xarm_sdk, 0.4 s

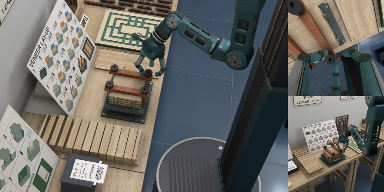R 344 -74 134, 0 0 -100, -93 -37 0, 46, tips 0 -33 153, 26 15 152, -26 15 152. Base. Camera 480 1251 1487, -6 -66 -75, -100 1 7
arm.set_servo_cartesian([344.3, -73.7, 133.7, -180.0, -0.2, -68.4])
arm.set_gripper_position(264)
arm.move_thumb(0.0, -33.3, 153.2)
arm.move_index(26.0, 15.0, 152.4)
arm.move_middle(-26.3, 15.2, 152.4)
base.move(0.0, 0.0, 0.0)

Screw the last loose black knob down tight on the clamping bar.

arm.set_servo_cartesian([324.6, -99.1, 133.3, -179.8, -0.3, -37.9])
arm.set_gripper_position(247)
arm.move_thumb(0.0, -28.3, 152.3)
arm.move_index(25.5, 14.6, 152.3)
arm.move_middle(-25.8, 14.8, 152.3)
base.move(0.1, 0.0, 0.0)
